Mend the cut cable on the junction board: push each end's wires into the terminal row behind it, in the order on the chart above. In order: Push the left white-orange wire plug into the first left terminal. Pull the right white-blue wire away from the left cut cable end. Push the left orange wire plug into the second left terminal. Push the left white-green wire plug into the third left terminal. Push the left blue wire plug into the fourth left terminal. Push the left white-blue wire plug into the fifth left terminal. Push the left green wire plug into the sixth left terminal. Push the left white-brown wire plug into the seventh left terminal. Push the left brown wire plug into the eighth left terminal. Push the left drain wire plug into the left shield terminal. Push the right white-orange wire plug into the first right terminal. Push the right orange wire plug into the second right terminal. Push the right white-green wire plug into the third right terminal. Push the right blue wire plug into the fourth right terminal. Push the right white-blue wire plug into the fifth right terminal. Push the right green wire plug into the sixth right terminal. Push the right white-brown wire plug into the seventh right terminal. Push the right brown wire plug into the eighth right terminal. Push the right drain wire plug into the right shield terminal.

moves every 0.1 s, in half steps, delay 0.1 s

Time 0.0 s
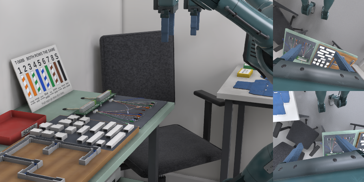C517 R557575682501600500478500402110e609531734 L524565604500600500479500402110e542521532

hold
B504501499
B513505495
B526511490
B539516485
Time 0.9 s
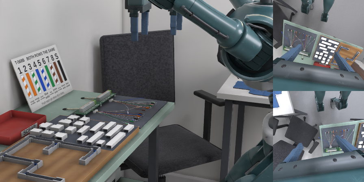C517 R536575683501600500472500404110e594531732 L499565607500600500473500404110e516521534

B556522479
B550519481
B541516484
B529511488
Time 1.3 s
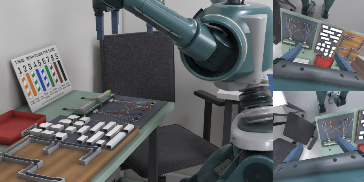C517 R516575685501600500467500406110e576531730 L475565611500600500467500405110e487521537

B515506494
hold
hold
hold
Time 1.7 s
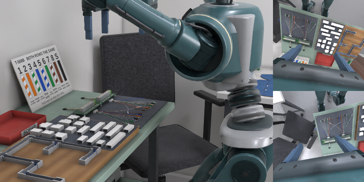C517 R511575686501600500465500406110e570531730 L469565613500600500466500406110e477521539

hold
hold
hold
hold
R484504486498500496500 L504500471
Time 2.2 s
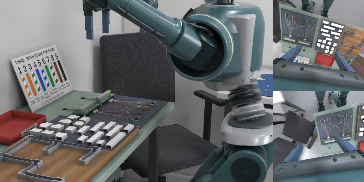C517 R512575686501600500465500406110e571531730 L469565613500600500466500406110e477521539

R465508470496500493500 L508500438
R448512454497500488500 L508500407
R439514448496500487500 L509500395e524522404
R433518441495502485500 L511500403e528522413
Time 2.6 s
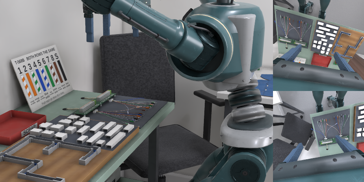C517 R504577679507600498465500406110e562529727 L471565599500600501466501406110e479524528

R431518440492502484500 L511500423e526520431
R433518441492500484500 L506500457
R435516445493500486500 L501500484
R447514455495500489500e435502449
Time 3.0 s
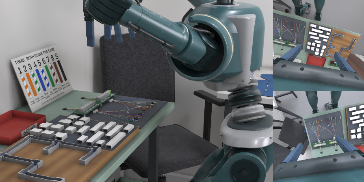C517 R490580667519598493464500407110e542527717 L472565586500600501466501406110e484528514

R459510467496502493500
R477506480498502496500
R489502492499500498500
R496500497
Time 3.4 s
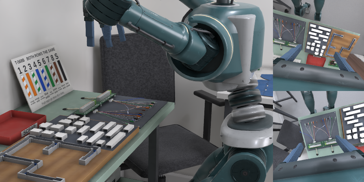C517 R483582661524597491463500407110e532528708 L472565586500600500466500406110e484528514

hold
hold
hold
R504514500499494494460
R506532499497488486460
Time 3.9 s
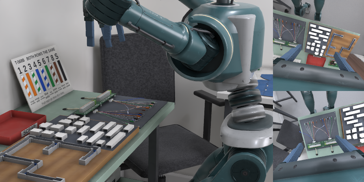C517 R483582660524597491464500407110e531528708 L472565586500600500466500406110e484528514

R510548497495482480460
R513556498495478476460
R513560498495476476460
R512560497495476476460
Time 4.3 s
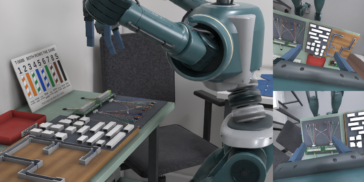C517 R485591660537592491475501403082e526534706 L472565586500600500466500406110e484528514

R512560497496476473460e465540475
R512564497496476473460e463542469
R512568497498476474460
R514572497499476476464
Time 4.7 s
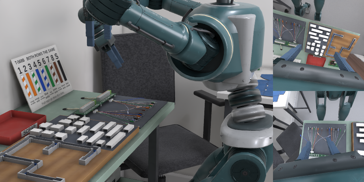C517 R487604659555583496492501400046e519543701 L472565586500600500466500406110e484528514

R516576497501476475500
R515578495503476474500
R515576495503476474500
R513574496502478477500
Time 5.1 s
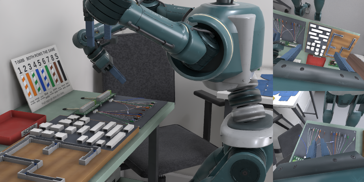C517 R490619659569572508510501401011e512556694 L472565586500600500466500406110e484528514

R512568497503480479500e478554446
R511560495504482480500
R507544496504486485500
R505532497504488489500
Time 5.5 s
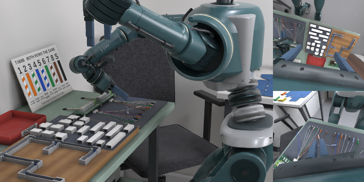C517 R493633658578559520525500403010e507568683 L472565586500600500466500406110e484528514

R504518500e495510480
R502510499e497498490
R500504500500500500500
hold
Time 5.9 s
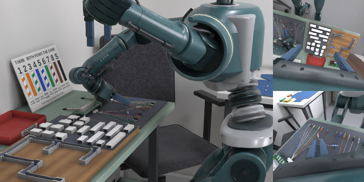C517 R494638657580555525530500405010e507571678 L472565586500600500466500406110e484528514

R500500500
hold
R503500501
R513502505501500497500
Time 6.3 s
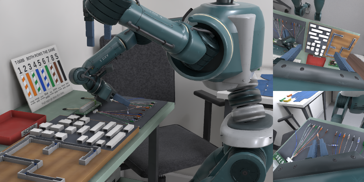C517 R494638657580555525530500405010e506572678 L472565586500600500466500406110e484528514

R525502510503500492500
R533504513504500489500
R537506513504500489500
R529510510503500492500
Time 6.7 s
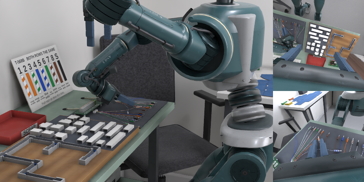C517 R499639659583550526530500405010e507572680 L472565586500600500466500406110e484528514

R521512506
R511510504
R505508502
hold
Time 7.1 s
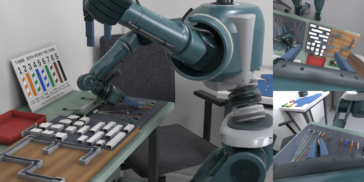C517 R503641661584547527530500405010e508573683 L472565586500600500466500406110e484528514

R500502500
hold
hold
R500502500500500500489
hold
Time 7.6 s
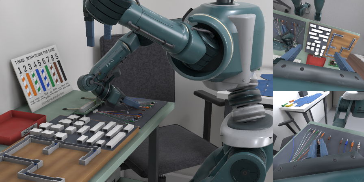C517 R503641661584547527530500405010e508574683 L472565586500600500466500406110e484528514

hold
hold
hold
hold
R501496497498498505500
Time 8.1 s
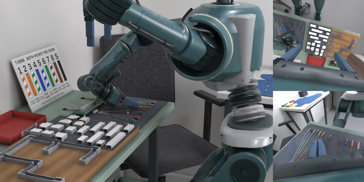C517 R503641660584547526530500405003e508574683 L472565586500600500466500406110e484528514

R500488491495496513500
R500480482493496521500
R499478471491496527500e503448521
R496480460489494532500
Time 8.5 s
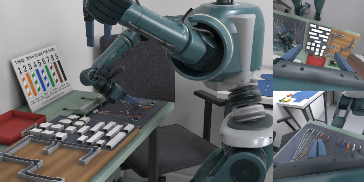C517 R504638658578557527532500405003e509569686 L472565586500600500466500406110e484528514

R494482452488494535500
R490482452486494536500
R482482458485494537500
R473482464484494535500
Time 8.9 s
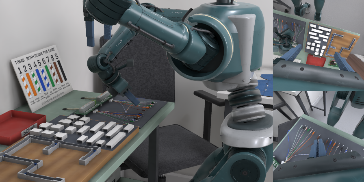C517 R502635648560577524537500407003e509559689 L472565586500600500466500406110e484528514

R467484469485494534500
R462484481485494534500
R454484493485494534500
R448484503485494537500
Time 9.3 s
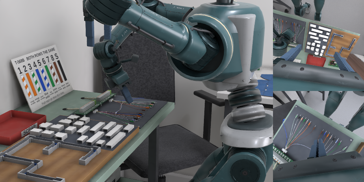C517 R495631643538591516541500409003e511553692 L472565586500600500466500406110e484528514

R446486509485494537500e523474533
R446486513484494535500
R445490516483494533500
R445494516483494533500
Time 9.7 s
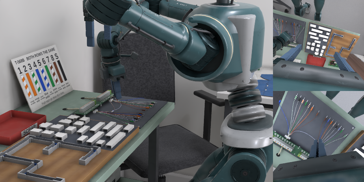C517 R483628645513599506545500411003e516548699 L472565586500600500466500406110e484528514

R447496515483494533500
R448496512483494533500
R445498507483494533500
R445502498483494533500
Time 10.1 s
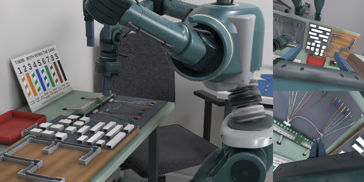C517 R472627648490599494549499413003e521549707 L472565586500600500466500406110e484528514

R446508486482494531500
R447512479483494528500
R447512475485494528500e495522498
R452512475485496525500
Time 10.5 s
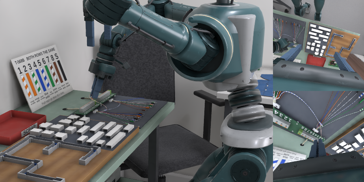C517 R461629644470593481552499415003e523554710 L472565586500600500466500406110e484528514

R461510479488496521500
R473508486492498515500
R485502492495498509500
hold
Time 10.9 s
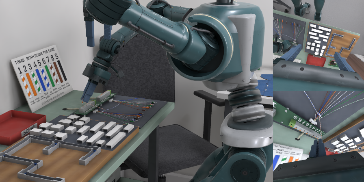C517 R454631641458587473554500416003e522558710 L472565586500600500466500406110e484528514

R499500498
hold
hold
R500500500
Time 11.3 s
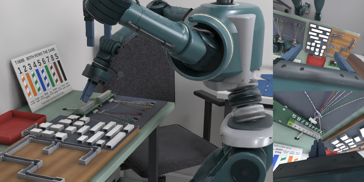C517 R454631640457586472555500416003e522558710 L472565586500600500466500406110e484528514

hold
R500504500
R500510500
R500514500
R500512500
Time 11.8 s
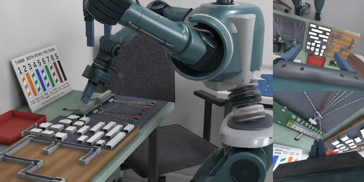C517 R454632640458586472555500416003e522559710 L472565586500600500466500406110e484528514

R500510500
R500508500
R501506502
R501504502 L500500500
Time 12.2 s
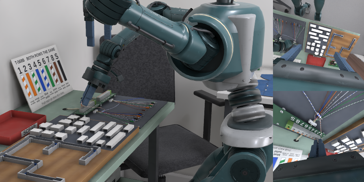C517 R454634640457586472555500416003e522560709 L472565586500600500466500406110e484528514

hold
hold
R500508500
R500512500
R500514500
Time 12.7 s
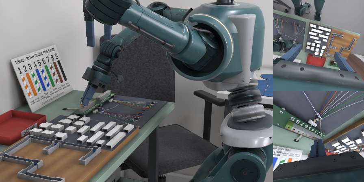C517 R454634640457586472555500416003e522560710 L472565586500600500466500406110e484528514

R500514500
hold
hold
hold
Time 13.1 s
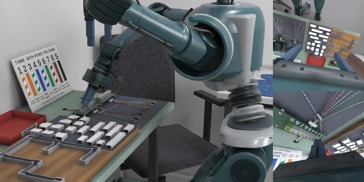C517 R454635640457586472555500416003e522561709 L473565586500600500466500406110e484528514

R501506502
R500502500
R500500500
R500498500
hold
R500498500500500500510
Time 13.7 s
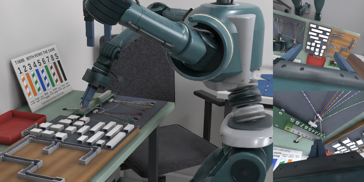C517 R454635640458586472555500416003e522561709 L472565586500600500466500406110e484528514

R500498500500500500507
hold
hold
hold
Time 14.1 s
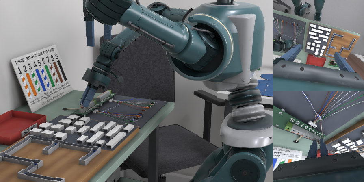C517 R454635640458586472555500416010e522561709 L472565586500600500466500406110e484528514

hold
R505488502499510498500
R512478505501520497500
R512474507502530495500
R514478506501536493500
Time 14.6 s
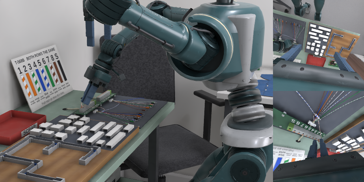C517 R455632641456587477547500412010e522559710 L472565586500600500466500406110e484528514

R516486505500538491500
R516494505498538492500
R513500505498538492500
R513500503497538490500
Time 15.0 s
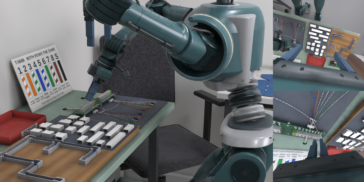C517 R458630642457589488521497402010e521557708 L472565586500600500466500406110e484528514

R513498503497538490500
R512498505498538492500
R512498505498538492500
R512498505498540492500e490488485
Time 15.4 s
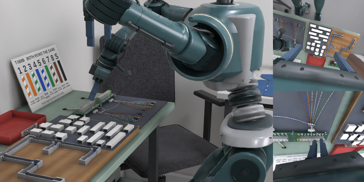C517 R461629643461592499493496400010e519556706 L472565586500600500466500406110e484528514

R512498505498540492500e489490483
R513498505497538490500
R513500505497538490500
R512500505497538490500
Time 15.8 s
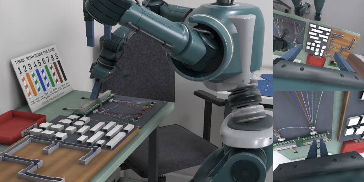C517 R463629644468594507466496406010e517555702 L472565586500600500466500406110e484528514

R511498504498538492500
R509498505498538492500
R512500505498538492500
R512500505498538492500
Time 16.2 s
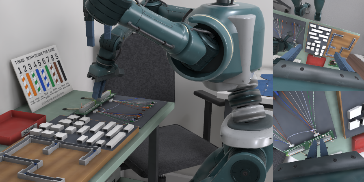C517 R465629645477596514441498420010e515555700 L472565586500600500466500406110e484528514

R510502506496538493500
R510506506493538495500
R511508508492538497500
R511508508492538497500
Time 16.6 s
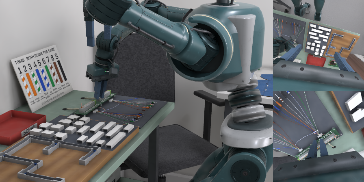C517 R468629646486598516421499439010e515556699 L472565586500600500466500406110e484528514

R511510508492538497500
R512510507490538498500
R512510507491538500500
R511510508491538500500
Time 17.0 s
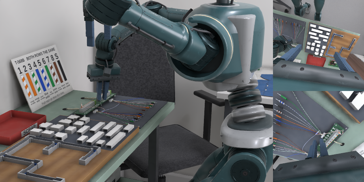C517 R470631648491599513407497463010e516559701 L472565586500600500466500406110e484528514

R511510508492538497500
R511510508492538497500
R511510508492538497500
R512510510490538498500
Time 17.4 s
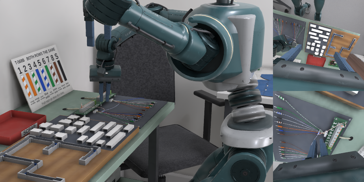C517 R472633650496599510401497490010e517561703 L472565586500600500466500406110e484528514

R510510511490536498500
R510510511490538498500
R509510509493538499500
R511510508493538499500
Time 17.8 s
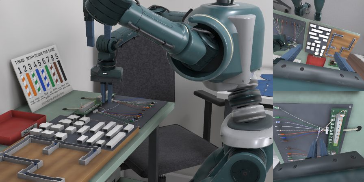C517 R474635652499600503402499518010e520563707 L472565586500600500466500406110e484528514

R512510510492538502500
R510512511490538503500e520504523
R510512511493538504500
R510512511493536504500
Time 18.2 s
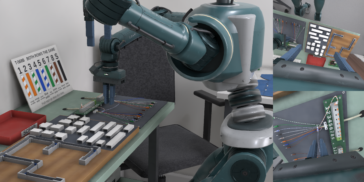C517 R477638654499600498410500544010e523565711 L472565586500600500466500406110e484528514

R509512509495530503500
R506508508495524503500
R504504503496514502500
R501502502498508501500
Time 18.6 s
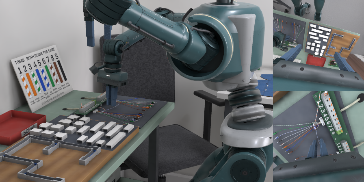C517 R478640656496600495421500562010e527567715 L472565586500600500466500406110e484528514

hold
hold
hold
R494502492500498500500
R490506485499496503500
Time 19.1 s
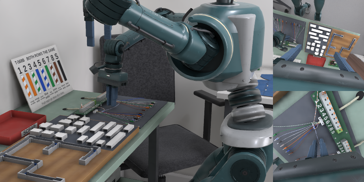C517 R478640656496600494423500563010e527567715 L472565586500600500466500406110e484528514

R487510482
R488514484498498501500
R492512488
R495508494
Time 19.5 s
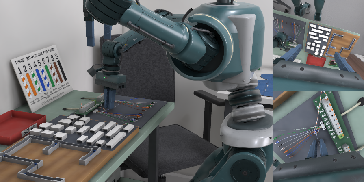C517 R476642652495600494421500562010e525568712 L472565586500600500466500406110e484528514

R498504496
R499504498
hold
hold
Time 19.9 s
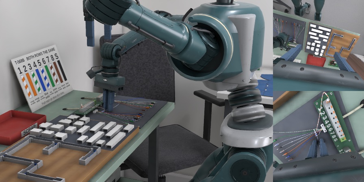C517 R475643652495600493421500562010e524569712 L472565586500600500466500406110e484528514

hold
R500500500500500500489
hold
hold
hold
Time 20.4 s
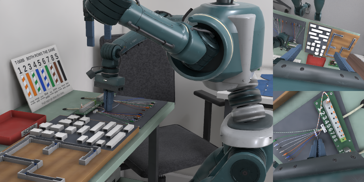C517 R475643652495600493421500562001e524569712 L472565586500600500466500406110e484528514

hold
hold
R500498500
R498494501
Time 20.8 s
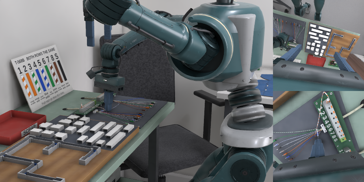C517 R475643652495600493421500562000e524569712 L472565586500600500466500406110e484528514

R496492502
R496490506
R500492509
R506494513
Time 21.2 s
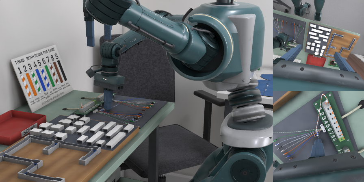C517 R475642652495600493421500562000e524569712 L472565586500600500466500406110e484528514

R511496517
R515496522
R514498520
R512500516
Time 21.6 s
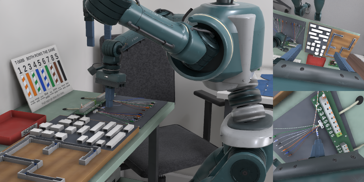C517 R477641655495600493421500561000e527568715 L472565586500600500466500406110e484528514

R509500509
R505498506
hold
hold
